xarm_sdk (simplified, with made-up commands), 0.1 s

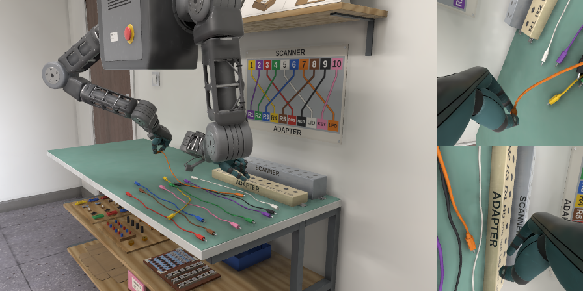R 328 -47 76, 38 -73 -57, 88 47 -1, 11, tips 15 28 125, 15 65 125, 6 44 75, -10 41 66. L 182 317 127, -1 58 -81, -100 0 1, 0, tips 15 -37 125, 15 -60 126, 7 -45 66, -10 -41 59. Base. Camera -510 -971 444, 60 77 -20, 79 -61 0
right.set_servo_cartesian([328.0, -46.7, 75.8, -178.8, 55.1, 118.9])
right.set_gripper_position(98)
right.move_thumb(14.8, 28.1, 124.5)
right.move_index(15.4, 64.7, 125.2)
right.move_middle(6.2, 43.6, 74.8)
right.move_ring(-10.1, 40.5, 66.3)
left.set_servo_cartesian([181.6, 316.9, 127.4, 179.4, 35.7, -90.2])
left.set_gripper_position(0)
left.move_thumb(15.1, -37.5, 124.9)
left.move_index(15.5, -59.7, 126.0)
left.move_middle(6.7, -44.6, 66.2)
left.move_ring(-10.0, -41.5, 58.7)
base.move(0.0, 0.0, 0.0)

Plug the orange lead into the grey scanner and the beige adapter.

right.set_servo_cartesian([328.1, -45.9, 75.7, -178.8, 55.1, 118.9])
right.set_gripper_position(95)
right.move_thumb(14.8, 27.6, 124.1)
right.move_index(15.1, 65.2, 125.2)
right.move_middle(6.1, 43.5, 74.8)
left.set_servo_cartesian([182.6, 314.0, 123.1, 179.5, 35.6, -90.3])
left.move_thumb(15.9, -44.7, 122.9)
left.move_index(16.6, -51.9, 123.9)
left.move_middle(6.7, -44.6, 66.3)
left.move_ring(-10.0, -41.5, 58.8)
base.move(-0.1, 0.1, 0.0)
